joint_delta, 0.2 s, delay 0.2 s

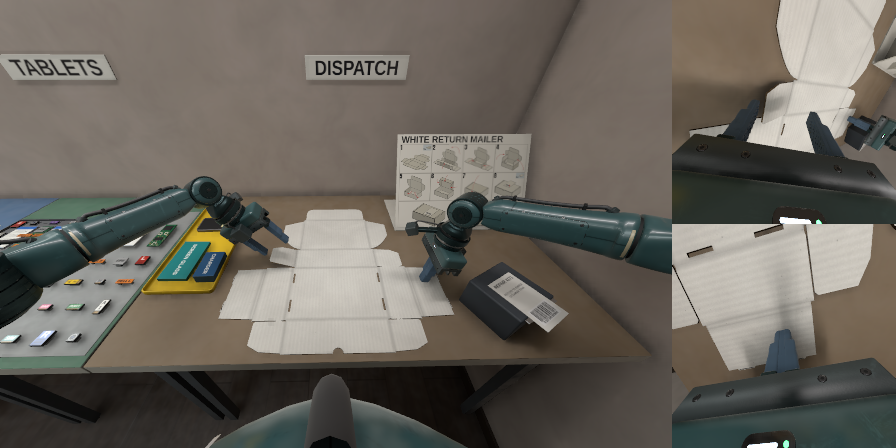R joints 88 52 -102 96 94 -69 -47, 478 -234 836, 1 16 -99, 100 0 1, 0. L joints 74 43 -78 79 106 -65 29, 557 159 879, 9 -57 -82, 0 -82 57, 67. Torso joints 350. Base. Head -1 38. Camera 113 0 1291, 79 -1 -61, -2 -100 0

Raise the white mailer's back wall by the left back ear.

R486496493489499509493501 L440470545402591478375447 T499 B500500500
